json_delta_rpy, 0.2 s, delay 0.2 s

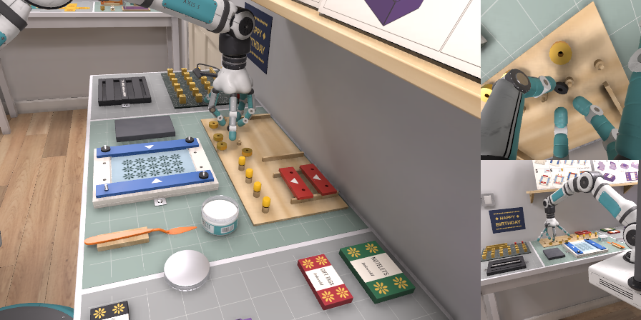R 727 28 34, 1 0 -100, 97 -26 1, 32, tips 0 -24 146, 113 -36 129, 14 19 147, -14 20 146, -112 -37 129. Base. Camera 230 -668 462, 51 66 -55, 81 -58 6

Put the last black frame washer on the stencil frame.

{"arm": {"position": {"x": -0.1, "y": 0.3, "z": -6.0}, "rotation": {"roll": 0.4, "pitch": 0.4, "yaw": -0.5}}}
